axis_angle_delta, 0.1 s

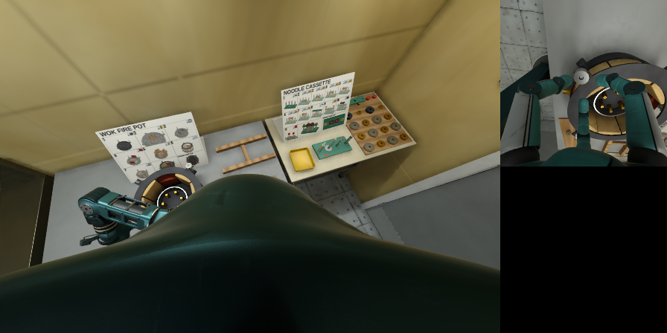R 146 446 170, 0 0 -100, 99 -12 0, 44, tips 0 -30 152, 27 15 152, -26 15 152. Base. Camera 89 0 911, 41 -1 -91, -2 -100 0

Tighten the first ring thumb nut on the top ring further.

position: -0.5 0.3 -0.8; rotation: 0.00 0.00 1.00 2.5; thumb: 0.0 0.1 0.0; index: 0.0 0.0 0.0; middle: 0.0 0.0 0.0
base: 0.0 0.0 0.0
